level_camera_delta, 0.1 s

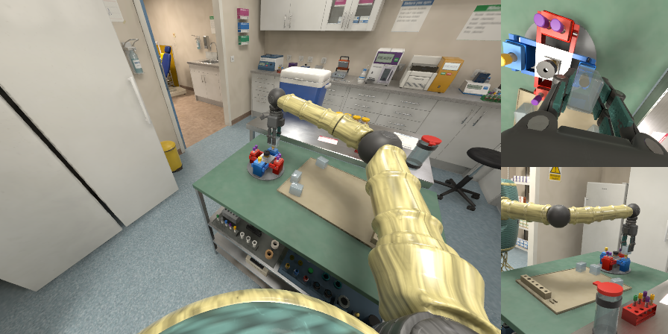R 133 491 837, 2 100 -1, 57 -1 82, 39. Base. Head -12 40. Camera 653, 0 64 77, 100 0 0

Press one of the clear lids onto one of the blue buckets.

R495514499503500490484 B500500500 E500500
